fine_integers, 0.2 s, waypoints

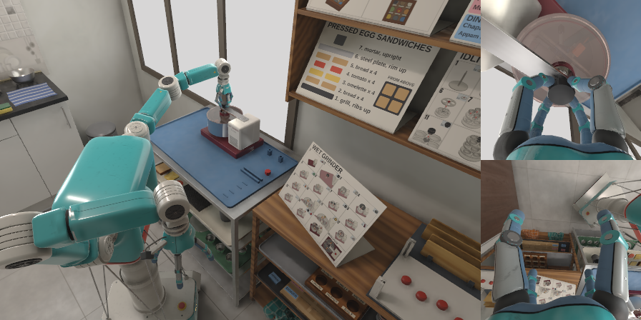R 315 -366 336, 0 0 -100, 0 100 0, 126, tips 0 -73 123, 72 0 123, 0 72 123, -72 0 123. L 424 682 213, 0 1 -100, -84 -54 -1, 32, tips 0 22 122, 22 0 123, 0 -23 123, -24 0 122. Base. Camera 443 -835 1035, 4 78 -63, 100 -5 0
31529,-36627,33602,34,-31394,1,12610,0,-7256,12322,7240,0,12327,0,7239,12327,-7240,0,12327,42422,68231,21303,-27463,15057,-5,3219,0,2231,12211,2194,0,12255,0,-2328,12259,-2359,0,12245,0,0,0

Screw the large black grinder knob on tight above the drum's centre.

31505,-36613,33612,34,-31391,2,12610,0,-7253,12323,7235,0,12329,0,7235,12329,-7235,0,12329,42388,68236,21271,-27532,14939,4,1756,0,1831,12111,1594,0,12055,0,-1728,12059,-1659,0,12045,6,0,2
